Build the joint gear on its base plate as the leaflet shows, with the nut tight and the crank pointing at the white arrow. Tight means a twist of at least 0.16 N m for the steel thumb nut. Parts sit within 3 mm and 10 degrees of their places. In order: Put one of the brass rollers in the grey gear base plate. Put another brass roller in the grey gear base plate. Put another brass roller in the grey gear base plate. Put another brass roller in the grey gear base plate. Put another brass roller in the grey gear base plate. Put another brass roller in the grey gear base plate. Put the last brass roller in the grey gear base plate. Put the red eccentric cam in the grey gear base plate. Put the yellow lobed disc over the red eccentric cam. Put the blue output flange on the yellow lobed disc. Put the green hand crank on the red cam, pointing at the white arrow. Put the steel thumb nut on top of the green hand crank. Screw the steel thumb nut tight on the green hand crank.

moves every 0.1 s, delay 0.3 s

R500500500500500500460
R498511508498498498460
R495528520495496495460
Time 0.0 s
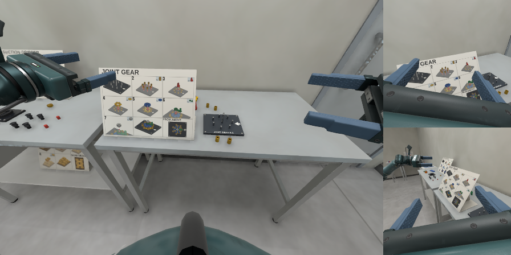C539 R555527306415507552550480584110e630572227 L440525345538507592588528461110e370553248

R494538528493495494460
R494541530493495494465
R495536525494495494500
R496527519495497495500e509465513
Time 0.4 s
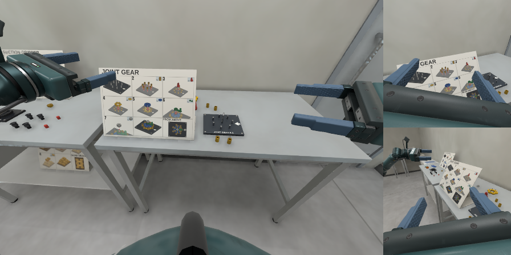C539 R553535312413513548545482587085e631569229 L440525345538507592588528461110e370554248

R497521515496498496500e507468511
R498520514497498496500e502486514
R498525519496498495500e494516524
R496534525495496494500
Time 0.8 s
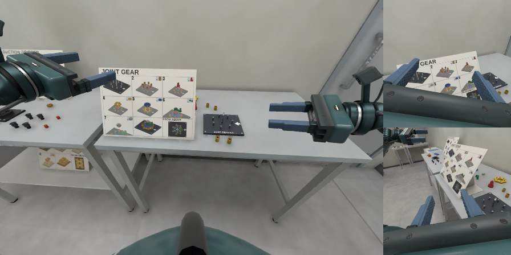C539 R551549322412524541538487591055e635556235 L440524345538507592588528461110e370553248

R493540528494495492500
R493541529493495491500
R494541529494496492500
R494541529494496492500
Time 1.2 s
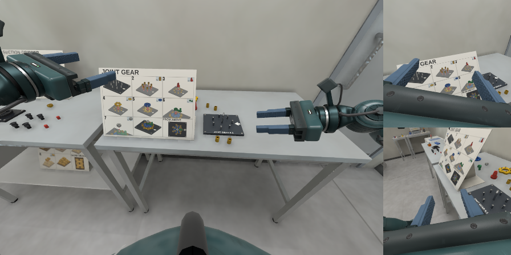C539 R550562331412533534533490594055e633561246 L440525345538507592588528461110e370553248

R495541528494496491500
R495540529495496491500
R496537526496497492500
R497531520497497493500
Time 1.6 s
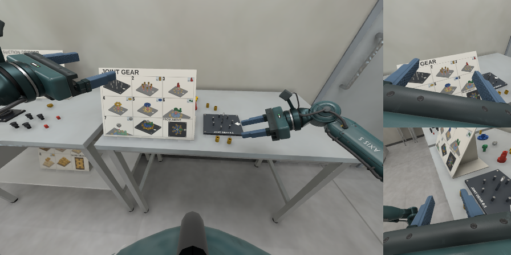C539 R547580345415547524525496597055e624571262 L440525345538507592588528461110e370553248

R498521512498498495500
R499509505
hold
hold
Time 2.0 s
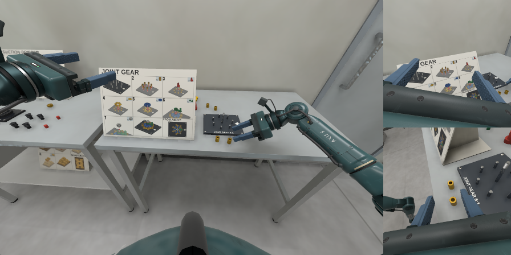C539 R546595355420557516519500598055e614575275 L440525345538507592588528461110e370553247

hold
R497511502500500500482
R493521504
R492522504
R494517502
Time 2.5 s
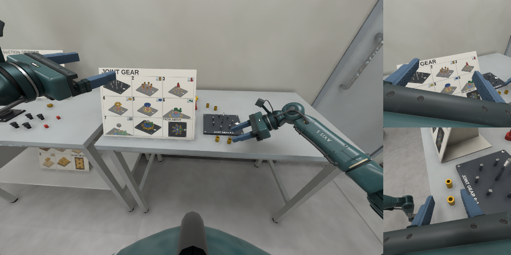C539 R546596355420558516519500598055e613575276 L440525345538507592588528461110e370553247

R497510501
hold
R500500500
hold
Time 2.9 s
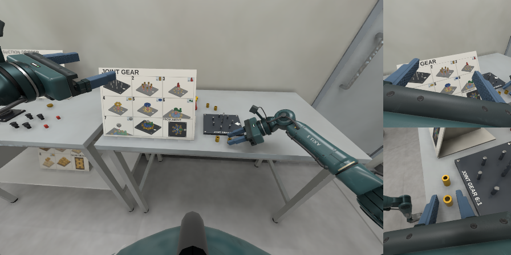C539 R543605357420558515519500598037e609579277 L440525345538507592588528461110e370553247

R500500500500501500464
hold
hold
hold
hold
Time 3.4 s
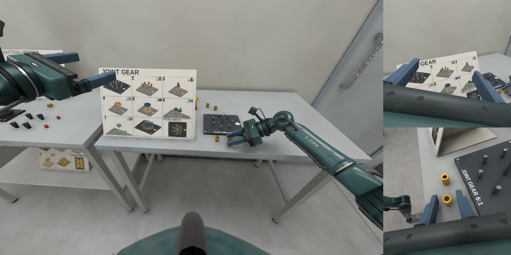C539 R542605357420558516520500598034e609579277 L440525345538507592588528461110e370553247

hold
R500498501
R501487507500506500500
R503477514500512500500
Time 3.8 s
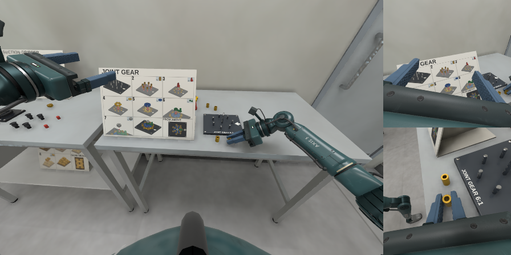C539 R542605357420558516520500598017e609579277 L440525345538507592588528461110e370553247

R505477522500514500500
R506482528500515500500
R506488532500515500500
R507492532500514500500
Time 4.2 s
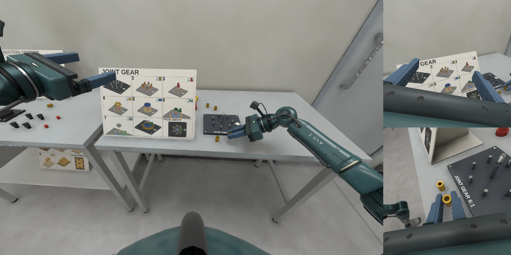C539 R543599361423558525531500595017e611577277 L440525345538507592588528461110e370553248

R506496528500512500500
R505499521501510500500
R503500511
R501500504
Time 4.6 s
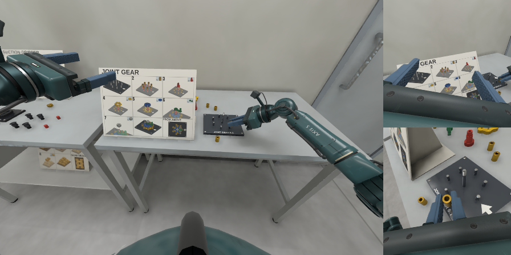C539 R547594375430558541551501586017e609574281 L440525345538507592588528461110e370553247

R500499501500501500500
hold
R500500499
hold
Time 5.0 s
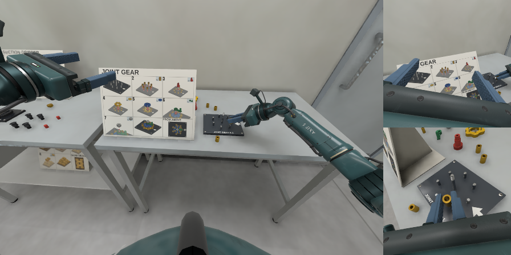C539 R547594379433558546556500583017e607574283 L440525345538507592588528461110e370553248

R499502500
R499504501
R499506501
R500506500
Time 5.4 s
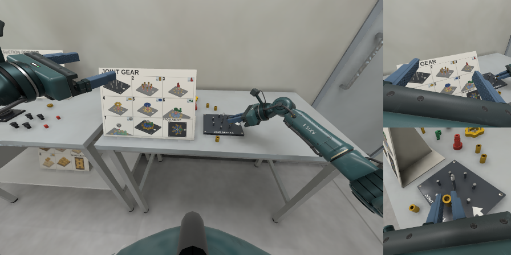C539 R547594379433558546557500582017e607574283 L440525345538507592588528461110e370553247

R500505499
R500505499
R500506500
R499506500
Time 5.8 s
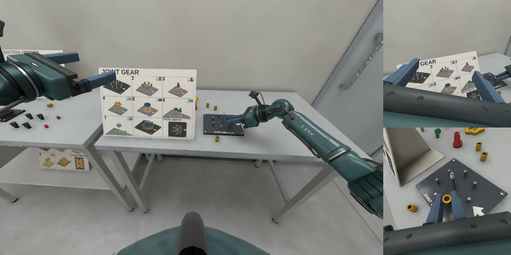C539 R547596380433558546557500582017e607574283 L440525345538507592588528461110e370553247

R499506500
R499505500
R499505500
R499506500
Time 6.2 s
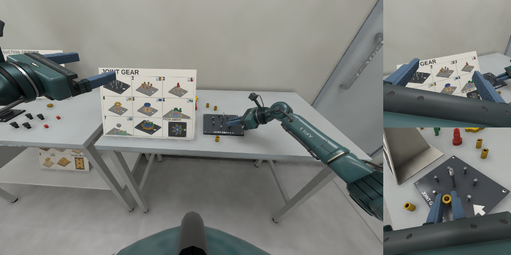C539 R547599379433558546557500582017e606575283 L440525345538507592588528461110e370553247

R499506500
R499506499
R499504499
R499502500
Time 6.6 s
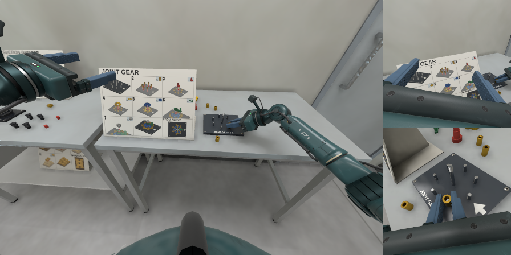C539 R547601380433558546557500582017e606576283 L440525345538507592588528461110e370553248

hold
hold
R500500500500500500500
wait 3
R500500500500500500521
hold
hold
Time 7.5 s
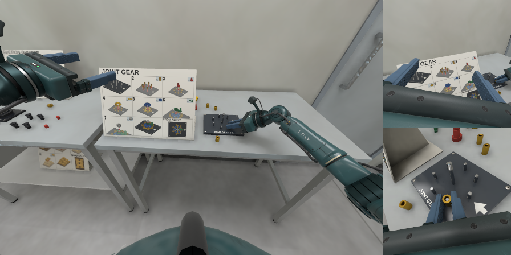C539 R547602380433558547557500582017e606577282 L440525345538507592588528461110e370553248

hold
hold
R499485499500504500500
R497464498500510500500
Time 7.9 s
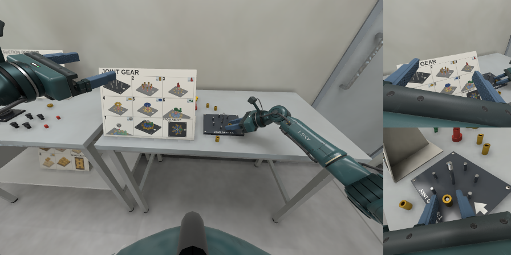C539 R547602380433558547557500582038e606577282 L440525345538507592588528461110e370553248

R491463488500514499500
R482479474500515500500
R476498467500515500500
R475514465500515500500
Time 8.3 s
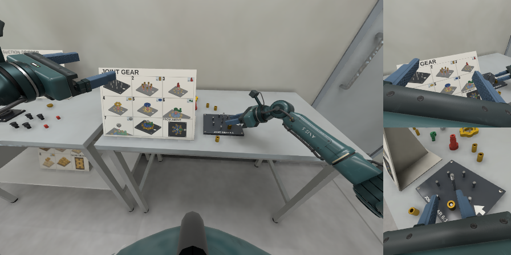C539 R546593378438558553565500576038e608574282 L440525345538507592588528461110e370553248

R478520469500513501500
R483518476500510501500
R490512486500507501500
hold
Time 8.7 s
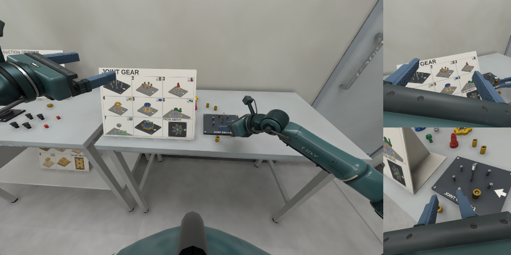C539 R536594364452559565580499559038e613575275 L440525345538507592588528461110e370553248

hold
hold
hold
R499508503
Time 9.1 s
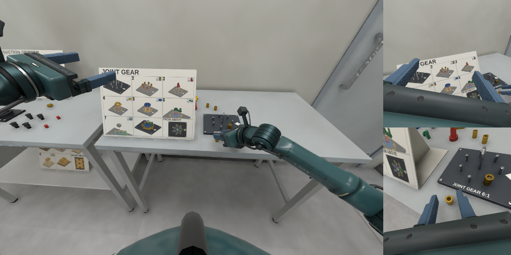C539 R532598359457558569585500552038e611581272 L440525345538507592588528461110e370553247

R497516505
R496517505
R497513504
R499508502
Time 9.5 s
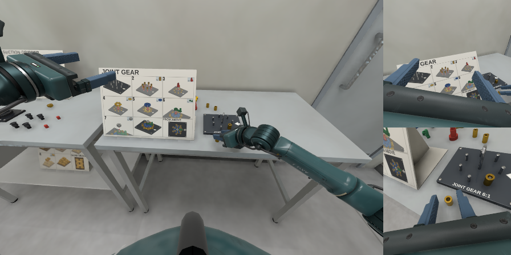C539 R532600360457558569585500553038e611582272 L440525345538507592588528461110e370553248

R500503501
hold
hold
R500499500500500500462
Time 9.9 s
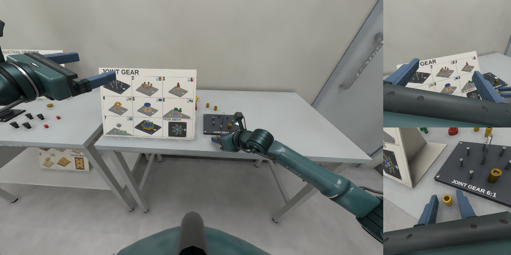C539 R531605361457558569585500553038e609584272 L440525345538507592588528461110e370553247

hold
hold
R500500500
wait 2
R499498502500499500500
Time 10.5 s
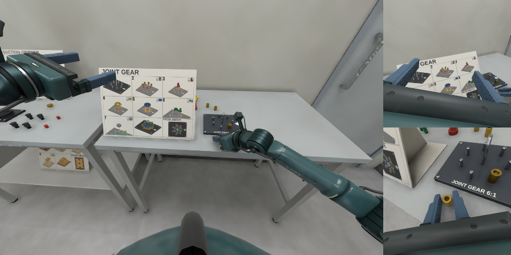C539 R531605361457558569585500553019e609584272 L440525345538507592588528461110e370553247

R498485513500495500500
R497473527500490500500
R497476539499488499500
R497486544500489500500
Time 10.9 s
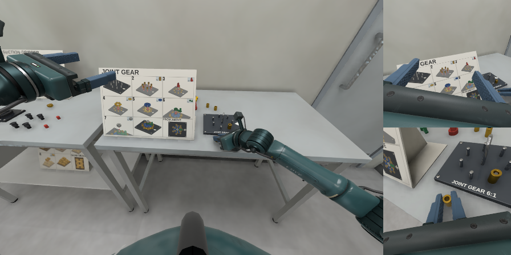C539 R531605362457558569585500553017e609584273 L440525345538507592588528461110e370553248

R497494540501491500500
R498499531500493500500
R499500517500496500500
hold
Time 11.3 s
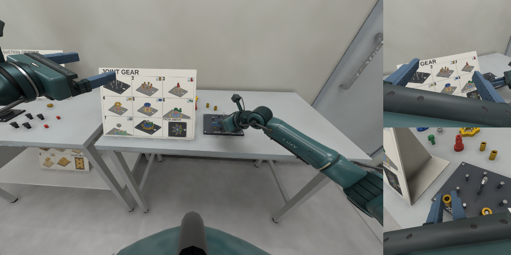C539 R530595377446558561575500566017e604575285 L440525345538507592588528461110e370553247

hold
R501501500500500500500
R500501500
hold
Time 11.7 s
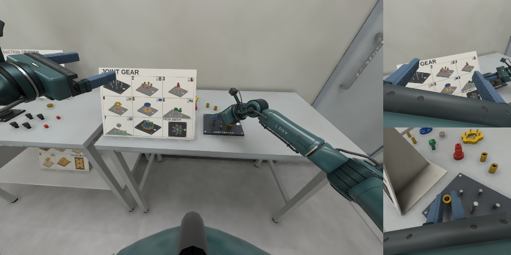C539 R529595386442558557570500571017e599573290 L440525345538507592588528461110e370553247

R500501499
R500504499
R501510499
R500515499
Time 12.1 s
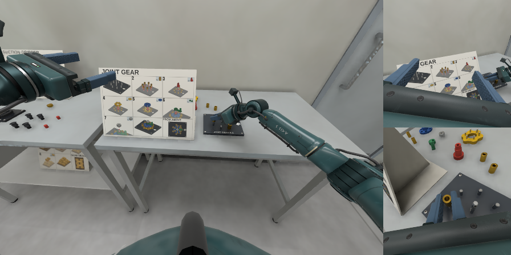C539 R529595386442558557570500571017e599574290 L440525345538507592588528461110e370553248

R500516500
R500513500
hold
hold
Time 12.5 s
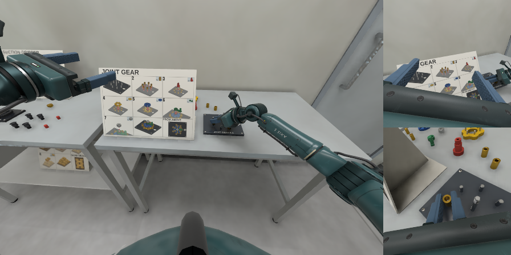C539 R529600385442558557570500571017e598575289 L440525345538507592588528461110e370553247

R500503500
hold
R500500500500500500500
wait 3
R500500500500500500521
hold
